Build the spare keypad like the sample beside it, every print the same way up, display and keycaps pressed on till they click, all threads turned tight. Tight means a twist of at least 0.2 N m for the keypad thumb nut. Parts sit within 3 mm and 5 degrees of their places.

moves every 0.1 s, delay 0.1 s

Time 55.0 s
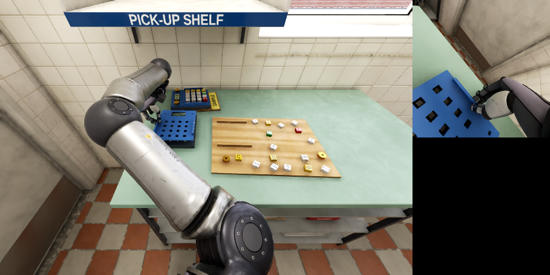C545 R448600375525597500403525498001t513530605i520544605m505544605r492536546e458545305 E433545

hold
R500500499
R500501499501500499500
R500503499
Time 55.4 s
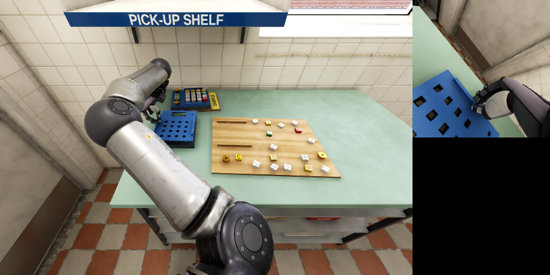C545 R448600375525597500403525498001t513531605i519545605m505544605r492537546e457545305 E433545

R500503499t501522490
R500504498
R500505498
R500507498
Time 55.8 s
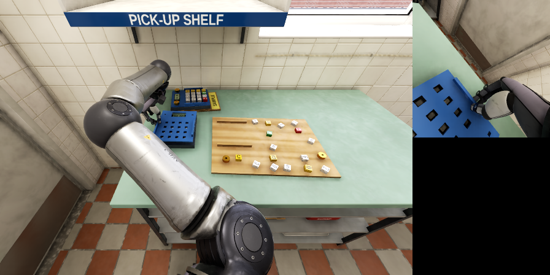C545 R448601375525597500403525498001t513531605i519545605m505544605r492537546e457546305 E433545

R500508499
R500508499
R501507499
R501508499
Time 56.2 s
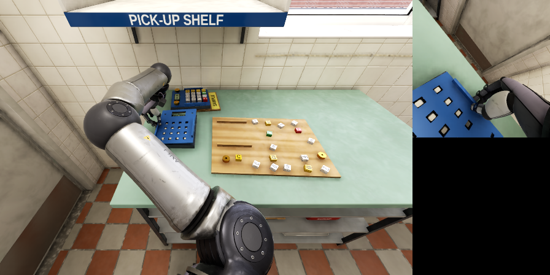C545 R448603375525597501403525498001t513531604i519545605m505544605r492537546e457546305 E433545

hold
R501508500
hold
hold
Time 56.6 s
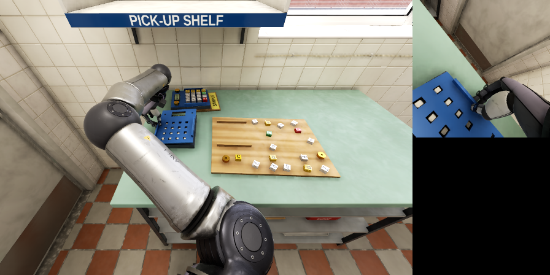C545 R448604375525597501403525498001t512531604i519544605m505543604r492537546e456547305 E433545

Rt500511496i500497499m500496498
Rt500500501i500500501m500499500
Rt500499500i500502500m500502500
R502506500500500500500t500499500i500503500m500504501
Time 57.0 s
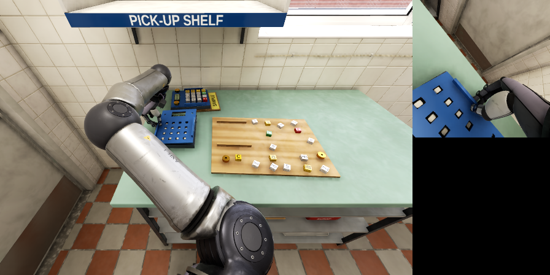C545 R448604375525597501403525498002t512529605i519545605m505543603r492537546e457547305 E433545

R502505500t500498499i500505500m500506502
Rt501493499i500509500m500511501r500499502
Rt501491500i500509500m500510501r500498505
Rt501490500r500498506
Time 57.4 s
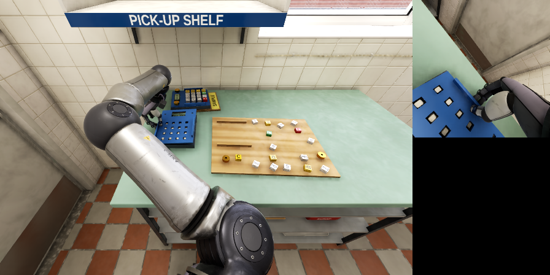C545 R448604375525597501403525498009t512527604i519550605m505549604r492536547e456547305 E433545

Rt501492501r500498505
Rr500499504
R502496499t500496501
R501487499m500501500r500500502
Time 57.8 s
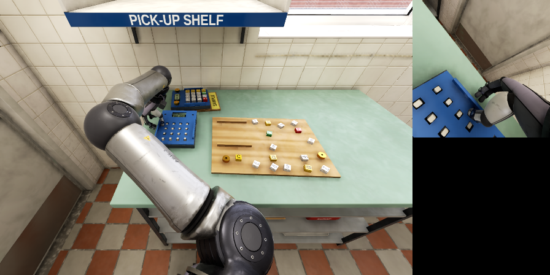C545 R448605375525597501403525498024t513519604i519556605m505556605r492534554e456547305 E433545

R501478499
R500473499t500504500
R500476498t500505500e503494499
R500484499
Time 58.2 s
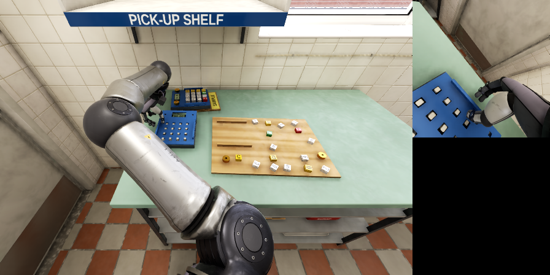C545 R448600375525597501403525498026t513517605i519556605m505557605r492534555e457545304 E433545

hold
hold
hold
hold
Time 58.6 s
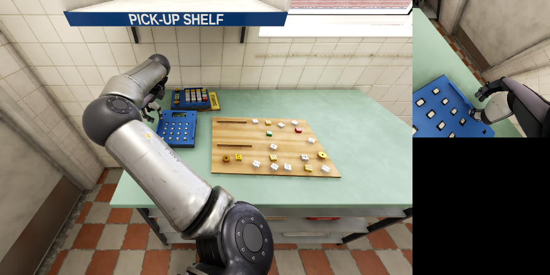C545 R448596375525597501403525498022t513522604i519556605m505557605r492534555e458544304 E433545

hold
R502502498500501505500
R504504498500501510500
R506508498500502516500
R507510498500503519500
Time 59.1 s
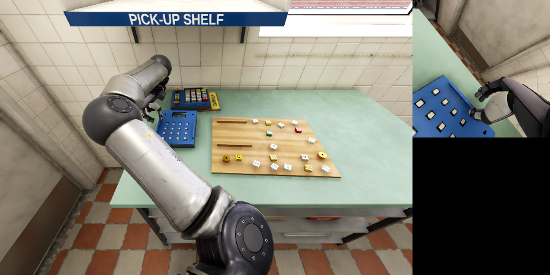C545 R448597374522598501402522498022t513522604i519556605m505557605r492534555e458543304 E433545

R505513499500503518500
R503513499500502513500
R501510499500501508500
hold
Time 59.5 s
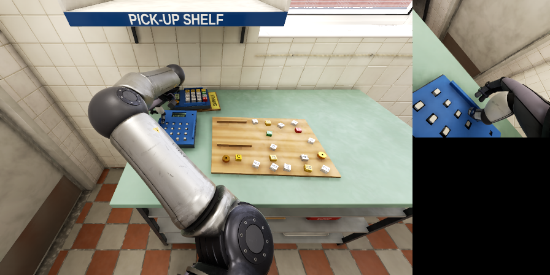C545 R449601374503600500400503501022t513522604i519556605m505557605r492534555e461540306 E433545

hold
hold
hold
Rt500505500i501496500m500496500
hold
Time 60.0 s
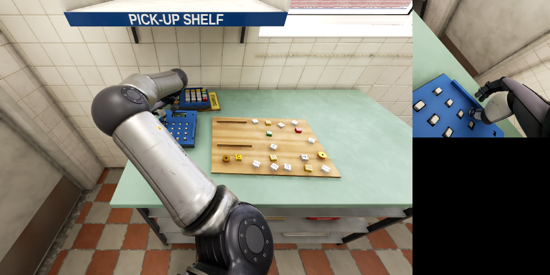C545 R449602374500600500400500501022t513522604i519556605m505557605r492534555e462540306 E433545

Ri500496500m500496500
Rt500504500i500496500m500495500
Rt500504500i500496500
Rt500504500i500495500m500495500
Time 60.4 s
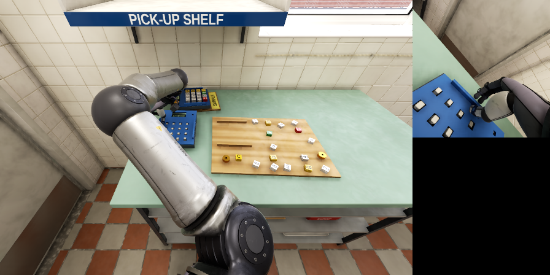C545 R449602374500600500400500501012t513527605i520551605m505552605r492534555e462540306 E433545

Rt500505500i500495500m500495500
Rt499505500i500495500m500495500
Rt499503500i499500500m501500500
Rt500508497i499496498m500497498r500500499
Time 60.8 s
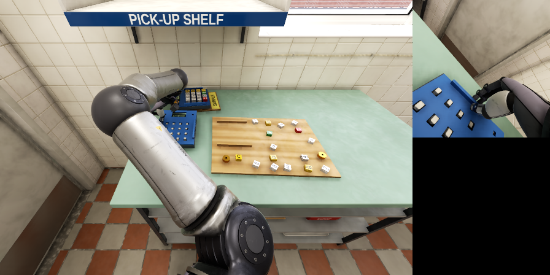C545 R449602374500600500400500501003t513531605i521547606m505547606r492534555e462540306 E433545

Rt502515494i498492497m499493496r500500498
Rt503520490i498489495m499490494r500500497
R500498499499500498500
R499496499497500494500t502520491i497489495m499490495r500500498e496506501
R499493500495500489500i497490496r500500498e495509502
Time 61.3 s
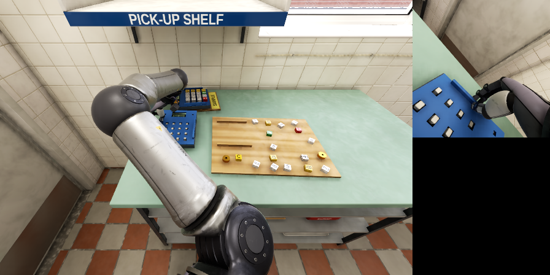C545 R449602374500600500400500501001t513533604i520546605m506546604r492534553e462540306 E433545

R498489500493500485500r500500498e495511504
R498485500492500484500
R498482500492500484500t503521491m500491496r500500498
R499478499494500487500
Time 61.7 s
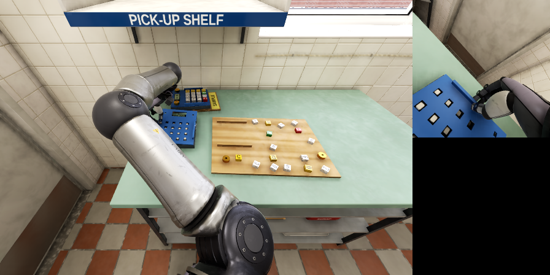C545 R449600374513599493401513501001t512532604i519546605m504545604r492534551e461543307 E433545

R500474499
R500474507r500501498
R500477521500499498500
R499490532500498499500
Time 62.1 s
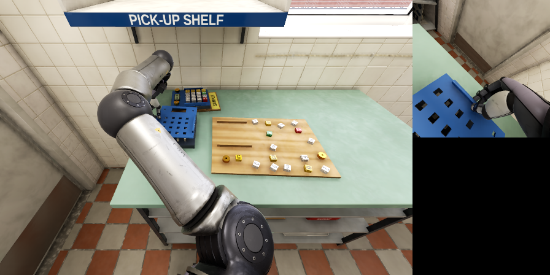C545 R449593375524596488403524500001t512531604i519545605m505545604r492534549e462543309 E433545

R497506537500497499500
R497518531m500492496r500501499
R498522519
R499519508
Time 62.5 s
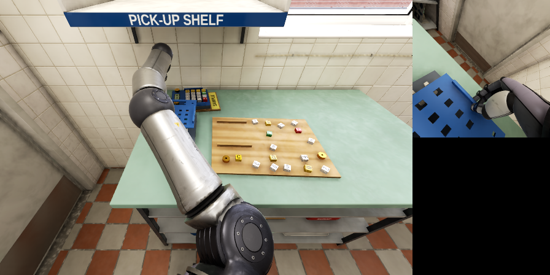C545 R448593385526596488403526497001t512531604i519545605m505545604r492535547e471550321 E433545

hold
hold
hold
Rt503523490i499492497r500501500
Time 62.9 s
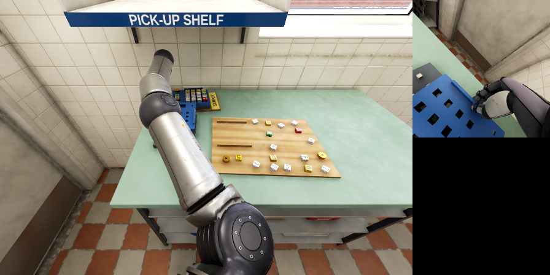C545 R448598387526596489403525497001t512531605i519545605m506545604r492536547e472553323 E433545

R500499499
hold
hold
hold
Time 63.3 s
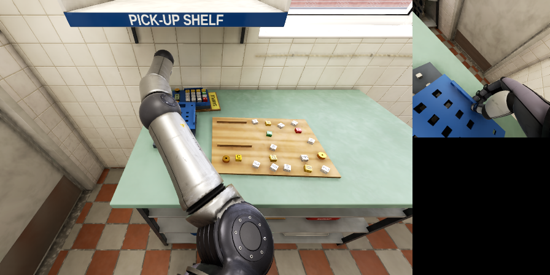C545 R448598387525596489403525497001t512531605i520545605m506546604r492536547e472553323 E433545

R500499491500501500500
R500499483e481491483
R500499472500502499500e471486472
R500499466500503498500
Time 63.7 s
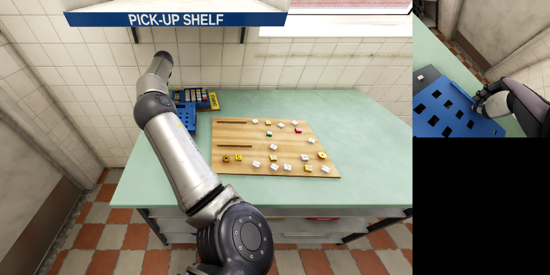C545 R448599385525596488403525498001t512531605i520545605m506546604r492536547e470552321 E433545

R501501468
R501503474499502498500
R501503483
hold
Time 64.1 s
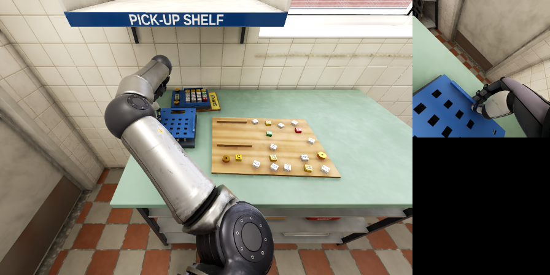C545 R448599376526596488404527500001t512531605i520545605m506546604r492536547e462547312 E433545

hold
hold
hold
hold
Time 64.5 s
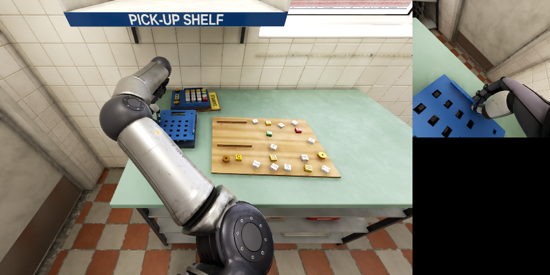C545 R448600375527595487404527500001t512531605i520545605m506546604r492536547e461547310 E433545

R500499499500501500500
R500501499
R501502499500502499500t504523490i498493497
R501503499
R500504499
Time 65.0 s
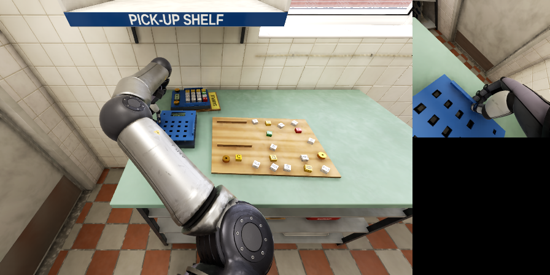C545 R448601375527595486404527501001t513531605i519545605m506546604r492536547e460547310 E433545

R500506499
R500507499
R501508499
R501508499
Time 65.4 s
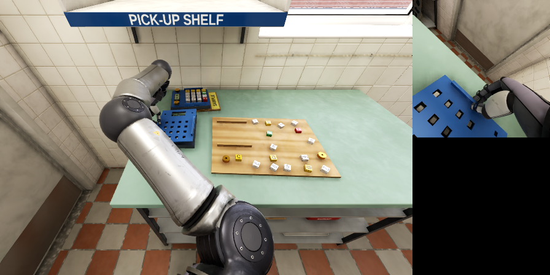C545 R448602375527595486404528502001t513532604i519545605m506545604r492536547e460548310 E433545

R501508499
R500505498
R500504498
hold
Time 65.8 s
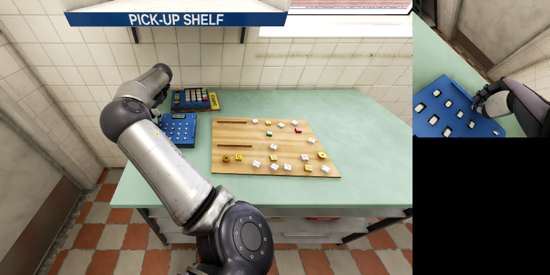C545 R448605375527595486404528502001t513532604i519545605m506546605r492536547e460549310 E433545

R500500499
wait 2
Rt503517493i499494498m499493497
Rt501506498i500498499m500498499
Rt500499500i500501500m500501500
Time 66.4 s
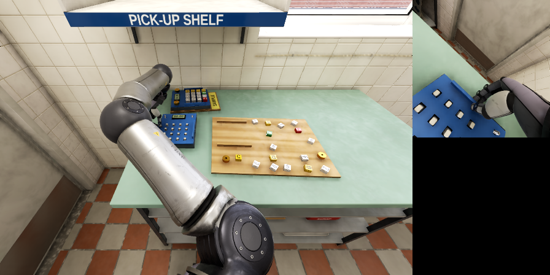C545 R448605375527595486404528502001t513532604i519545605m506546605r492536547e460549310 E433545

Rt500498500i500502500m500502500
Rt500498499i500504500m500504500
Rt500497499i500505500m500505500
R500499499501500501500t500493500i500509501m500508501r500499504
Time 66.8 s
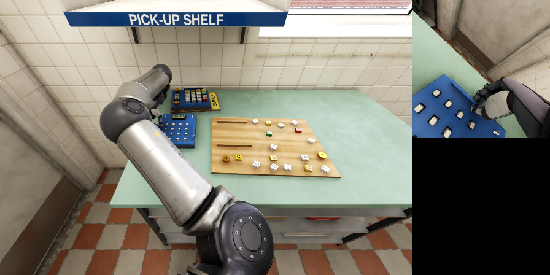C545 R448606375527595486404528502007t513528604i519548605m506549604r492536547e460549310 E433545

Ri500507500r500497505
Rr500498505
Rm500502500r500499505
R500497499
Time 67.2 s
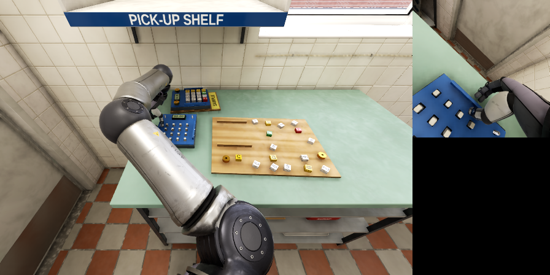C545 R448606375527595487404527502020t512522605i519555605m506555605r492534551e460549310 E433545

R500489499
R501480499r500500501e502496500
R501474499r500500501
R500474498
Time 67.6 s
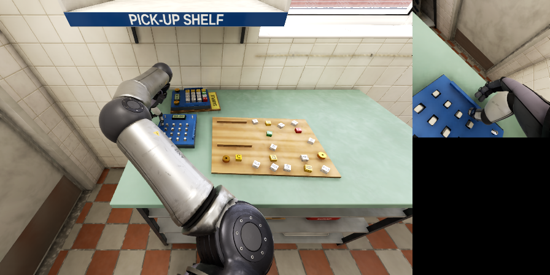C545 R448602375527596487404527502022t512522605i519556605m506556605r492534555e460547309 E433545

R500480498
hold
hold
hold
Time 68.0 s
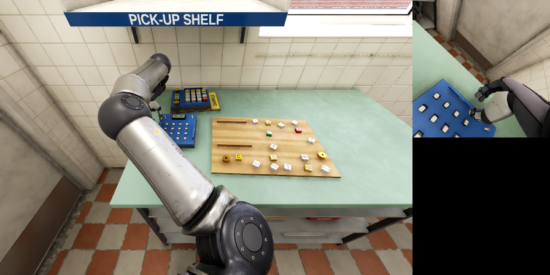C545 R448597375526596487404527502022t512522605i519556605m506556605r492534555e461546309 E433545

hold
R509496500500501500500t500496500i500505500m499505500
R519493501500504500500
R532492502501513501500
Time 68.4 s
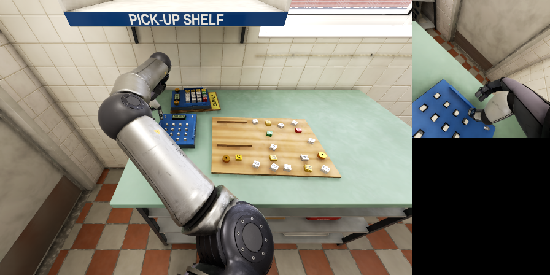C545 R450596375526595487404527503028t512519605i519560605m505560605r492534555e461545309 E433545

R542494503501525502500m500501500e503489496
R551496504502536503500e502489494
R557497504503543503500e501490493
R561498505504547503500e502490494
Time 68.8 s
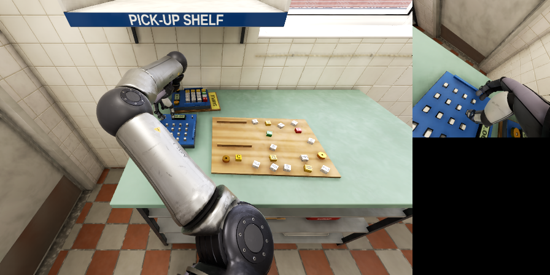C545 R464595376519596481409524533031t512518605i519561605m505561605r492534555e462541308 E433545

R563498504504549502500e501493495
R564499504504550502500e502495498
R564499504505550501500e501499500
R564499504505550500500e500502502
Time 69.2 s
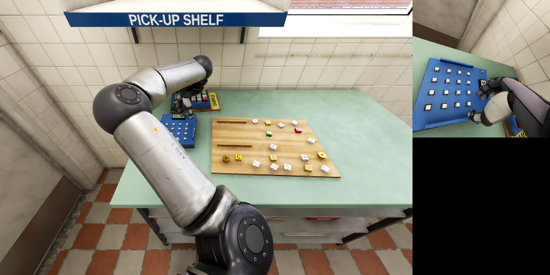C545 R480595378507597478433520571031t512518605i519561605m505561605r492534555e463540307 E433545

R564499503505550499500e499505504
R564499503505550499500e500508507
R564499503505550498500e500512509
R563499503505549498500e500516512
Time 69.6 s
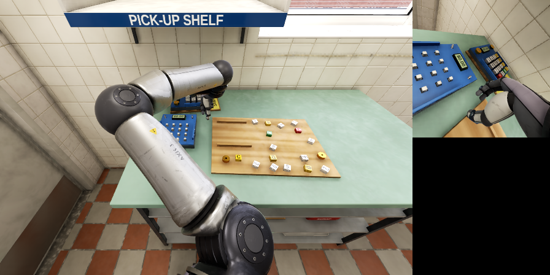C545 R500595380496598483479516596031t512518605i519561605m505561605r492534555e463540308 E433545

R563498503505549497500e501519515
R562498503504549497500e503522518
R562499503504550496500e505525521
R562499504504550496500e509528524
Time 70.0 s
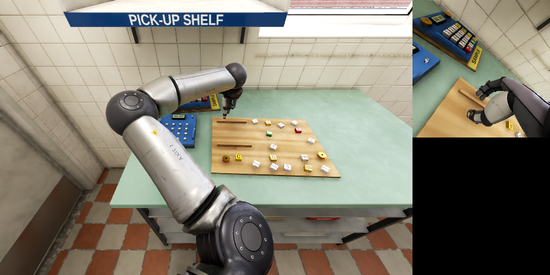C545 R521595382491599491537511592031t512518605i519561605m505561605r492534555e463547313 E433545

R562499504503550495500e513532527
R562499504502550495500e519533529
R561498504502550495500e525535531
R561499504501550494500
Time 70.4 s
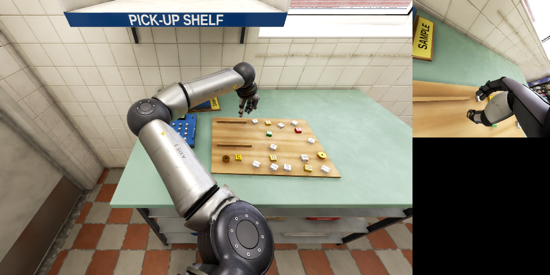C545 R540595384493600498579507561031t512518605i519561605m505561605r492534555e468557322 E433545

R560500504501549494500
R556504503500546495500
R549507503500541495500
R536513501500530496500
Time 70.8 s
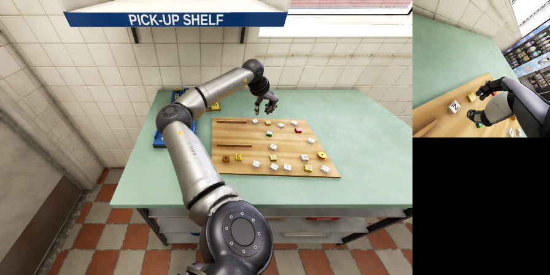C545 R558596385498600500599502515031t512518605i519561605m505561605r492534555e481565331 E433545

R523516501500519497500
R512513500e513511506
Re505508502
hold
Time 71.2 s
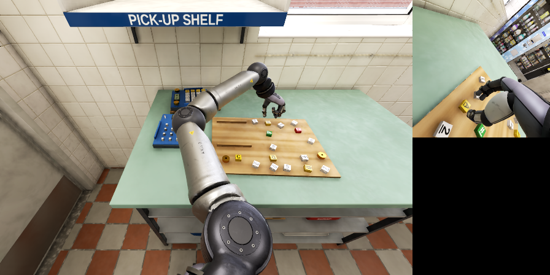C545 R564600386500600499600500499031t512518605i519561605m505561605r492534555e486569334 E433545

hold
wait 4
R499499500
R498499500
hold
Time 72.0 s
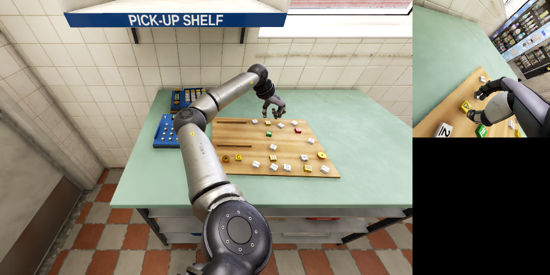C545 R564601386500600500600500499031t512518605i519561605m505561605r492534555e486570334 E433545

hold
hold
hold
R500508499
R500516499
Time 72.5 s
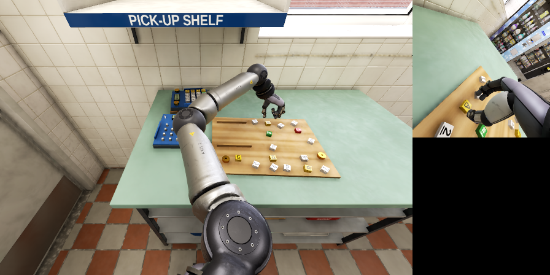C545 R564601386500600500600500499031t512518605i519561605m505561605r492534555e486570334 E433545

R500522499
R499523499
R499516499
R499509499
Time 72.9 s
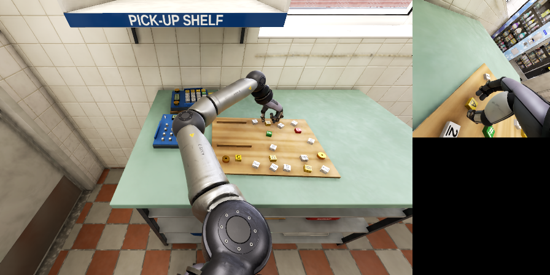C545 R564608386500600500600500499031t512518605i519561605m505561605r492534555e485572334 E433545

hold
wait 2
R500499499
Rt500505500i500497500m500496500
Rt500506500i500491500m500495500
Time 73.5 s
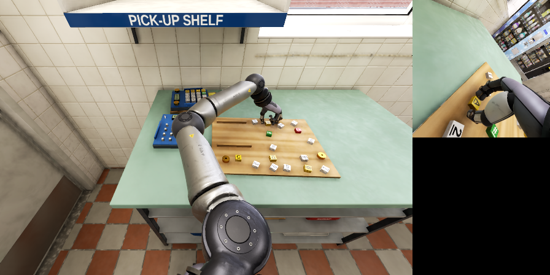C545 R564609386500600500600500499031t512518605i519561605m505561605r492534555e485573334 E433545

Ri500496500m500495500
Rt500505500i500496500m500495500
Rt500501500i501500500m500499500
Rt501505499i500497500m500498499r500500499
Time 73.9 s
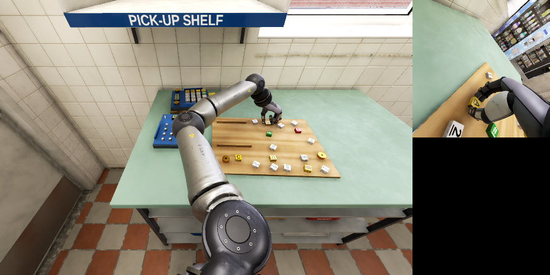C545 R564609386500600500600500499019t512524605i520555605m505555605r492534555e485573334 E433545

Rt501510497i499496499m500496498r500500497
Rt501510497i499495499
R500497499501499500500t501510497i499494498m500494498
R499489499501498500500r500500498
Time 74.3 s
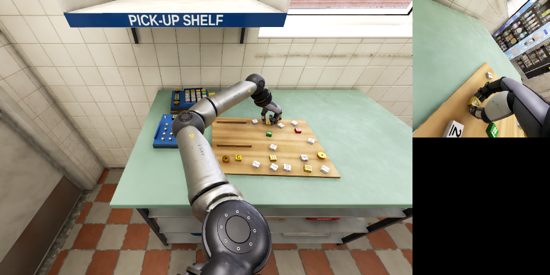C545 R564609386500600500600500499016t513526604i520554605m505555605r492534553e485573334 E433545

R498479499500496500500r500500498e499493499
R494471499500486500500t500510497m500495499r500500498e494486497
R488467498500475500500e485479492
R477468497500463500500i500495499r500500498e475471486
